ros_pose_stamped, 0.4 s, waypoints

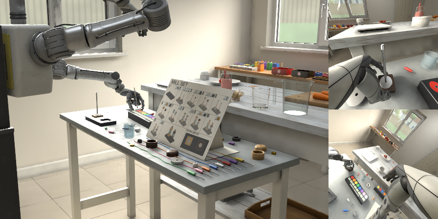R 543 -147 475, 0 0 -100, 100 0 0, 104, tips 9 -10 133, 25 112 135, 7 113 135, -11 113 131. L 835 139 24, -10 -50 -86, -98 20 0, 26, tips 14 -20 134, 30 -77 135, 7 -47 72, -11 -44 63. Base. Camera -746 -1567 529, 71 67 -22, 68 -73 0
right_pose: {position: {x: 0.5430, y: -0.1467, z: 0.4752}, orientation: {x: -0.707, y: -0.707, z: 0.001, w: 0.000}}
right_gripper: {position: 0.1037}
right_thumb: {thumb_x: 0.0088, thumb_y: -0.0100, thumb_z: 0.1331}
right_index: {index_x: 0.0249, index_y: 0.1122, index_z: 0.1349}
right_middle: {middle_x: 0.0065, middle_y: 0.1127, middle_z: 0.1353}
right_ring: {ring_x: -0.0114, ring_y: 0.1131, ring_z: 0.1314}
left_pose: {position: {x: 0.8348, y: 0.1393, z: 0.0237}, orientation: {x: 0.610, y: -0.747, z: 0.167, w: 0.206}}
left_gripper: {position: 0.0258}
left_thumb: {thumb_x: 0.0136, thumb_y: -0.0201, thumb_z: 0.1339}
left_index: {index_x: 0.0302, index_y: -0.0772, index_z: 0.1355}
left_middle: {middle_x: 0.0071, middle_y: -0.0469, middle_z: 0.0721}
left_ring: {ring_x: -0.0109, ring_y: -0.0444, ring_z: 0.0634}
base: {forward: 0.0000, left: 0.0000, turn_left: 0.000}

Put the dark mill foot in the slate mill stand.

right_pose: {position: {x: 0.5431, y: -0.1467, z: 0.4751}, orientation: {x: -0.707, y: -0.707, z: 0.001, w: 0.000}}
left_pose: {position: {x: 0.8296, y: 0.1396, z: 0.0477}, orientation: {x: 0.595, y: -0.759, z: 0.163, w: 0.210}}
left_gripper: {position: 0.0125}
left_thumb: {thumb_x: 0.0215, thumb_y: -0.0497, thumb_z: 0.1259}
left_index: {index_x: 0.0207, index_y: -0.0479, index_z: 0.1251}
left_middle: {middle_x: 0.0071, middle_y: -0.0479, middle_z: 0.0681}
left_ring: {ring_x: -0.0109, ring_y: -0.0464, ring_z: 0.0605}
